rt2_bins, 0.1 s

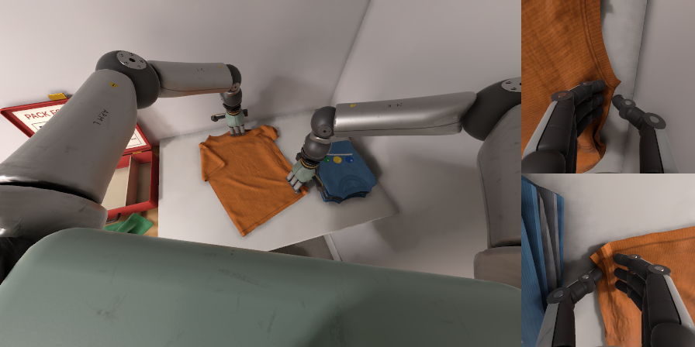R 463 -106 20, -2 1 -100, -57 82 2, 17, tips 0 -18 144, 23 17 145, 0 16 146, -23 17 146. L 718 192 22, 24 6 -97, 92 29 25, 11, tips 0 15 145, 23 -13 147, 0 -13 147, -23 -13 146. Base. Camera 121 8 652, 50 6 -86, 12 -99 0

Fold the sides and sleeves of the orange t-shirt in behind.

0 128 128 128 128 128 128 237 128 130 127 128 127 127 128 128 128 128 127 127 128 128 128 128 128 128 231 128 128 128 128 128 128 128 128 128 128 128 128 128 128 128
